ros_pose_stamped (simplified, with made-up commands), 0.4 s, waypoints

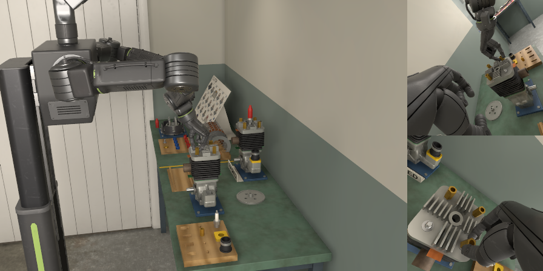R 452 -28 234, -16 4 -99, 97 -17 -17, 2, tips 15 28 104, 14 49 105, 5 38 53, -8 34 48, -18 34 43. L 447 227 313, 12 -29 -95, -35 88 -31, 18, tips 14 -18 90, 14 -60 91, 5 -36 62, -8 -34 55, -18 -32 50. Base. Camera 230 -1392 776, 17 93 -34, 98 -18 -2
right_pose: {position: {x: 0.4525, y: -0.0283, z: 0.2342}, orientation: {x: -0.762, y: -0.642, z: 0.048, w: 0.069}}
right_gripper: {position: 0.0023}
right_thumb: {thumb_x: 0.0148, thumb_y: 0.0284, thumb_z: 0.1043}
right_index: {index_x: 0.0145, index_y: 0.0488, index_z: 0.1055}
right_middle: {middle_x: 0.0055, middle_y: 0.0378, middle_z: 0.0533}
right_ring: {ring_x: -0.0081, ring_y: 0.0344, ring_z: 0.0480}
right_little: {little_x: -0.0182, little_y: 0.0342, little_z: 0.0432}
left_pose: {position: {x: 0.4474, y: 0.2274, z: 0.3129}, orientation: {x: -0.186, y: 0.970, z: -0.153, w: 0.031}}
left_gripper: {position: 0.0179}
left_thumb: {thumb_x: 0.0138, thumb_y: -0.0179, thumb_z: 0.0903}
left_index: {index_x: 0.0140, index_y: -0.0604, index_z: 0.0915}
left_middle: {middle_x: 0.0052, middle_y: -0.0365, middle_z: 0.0621}
left_ring: {ring_x: -0.0084, ring_y: -0.0341, ring_z: 0.0553}
left_little: {little_x: -0.0182, little_y: -0.0325, little_z: 0.0498}
base: {forward: 0.0000, left: 0.0000, turn_left: 0.000}

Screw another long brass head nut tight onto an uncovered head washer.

right_pose: {position: {x: 0.4509, y: -0.0288, z: 0.2351}, orientation: {x: -0.934, y: -0.350, z: 0.025, w: 0.071}}
right_gripper: {position: 0.0000}
right_thumb: {thumb_x: 0.0154, thumb_y: 0.0292, thumb_z: 0.1039}
right_index: {index_x: 0.0144, index_y: 0.0478, index_z: 0.1049}
right_middle: {middle_x: 0.0055, middle_y: 0.0378, middle_z: 0.0536}
right_ring: {ring_x: -0.0081, ring_y: 0.0345, ring_z: 0.0479}
right_little: {little_x: -0.0181, little_y: 0.0347, little_z: 0.0426}
left_pose: {position: {x: 0.4470, y: 0.2285, z: 0.3134}, orientation: {x: -0.186, y: 0.970, z: -0.153, w: 0.031}}
left_gripper: {position: 0.0183}
left_thumb: {thumb_x: 0.0138, thumb_y: -0.0178, thumb_z: 0.0903}
left_index: {index_x: 0.0141, index_y: -0.0601, index_z: 0.0914}
left_middle: {middle_x: 0.0052, middle_y: -0.0365, middle_z: 0.0617}
left_ring: {ring_x: -0.0084, ring_y: -0.0342, ring_z: 0.0553}
left_little: {little_x: -0.0174, little_y: -0.0327, little_z: 0.0501}
base: {forward: 0.0000, left: 0.0001, turn_left: 0.000}
